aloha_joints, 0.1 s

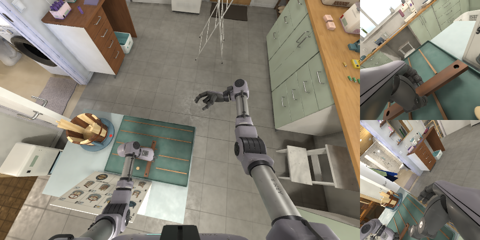R joints 41 7 49 67 -91 7, 576 -120 329, -55 78 -31, 82 43 -37, 64, tips 14 7 124, 24 86 125, 5 86 126, -11 40 66, -27 38 59. L joints -5 5 81 41 -85 -106, 293 210 55, 0 1 -100, 16 99 1, 23, tips 15 -28 124, 22 -66 125, 5 -66 124, -11 -40 62, -27 -38 56. Torso joints 712. Base. Head 0 69. Camera 216 0 999, 36 0 -93, 0 -100 0
[-0.083, 0.087, 1.410, 0.720, -1.477, -1.852, 0.24, 0.015, -0.028, 0.124, 0.022, -0.066, 0.125, 0.005, -0.066, 0.124, -0.011, -0.040, 0.062, -0.027, -0.038, 0.056, 0.724, 0.124, 0.850, 1.177, -1.589, 0.118, 0.67, 0.014, 0.007, 0.124, 0.024, 0.086, 0.125, 0.005, 0.086, 0.126, -0.011, 0.040, 0.066, -0.027, 0.038, 0.059, 0.712, 0.000, 0.000, 0.000, 0.001, 1.200]

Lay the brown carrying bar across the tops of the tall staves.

[-0.087, 0.163, 1.536, 0.756, -1.514, -1.677, 0.08, 0.017, -0.046, 0.119, 0.021, -0.054, 0.122, 0.005, -0.058, 0.122, -0.011, -0.040, 0.059, -0.027, -0.038, 0.055, 0.725, 0.123, 0.848, 1.177, -1.588, 0.118, 0.67, 0.015, 0.007, 0.124, 0.024, 0.086, 0.125, 0.005, 0.087, 0.126, -0.011, 0.040, 0.066, -0.027, 0.038, 0.059, 0.712, 0.000, 0.000, 0.000, 0.002, 1.200]
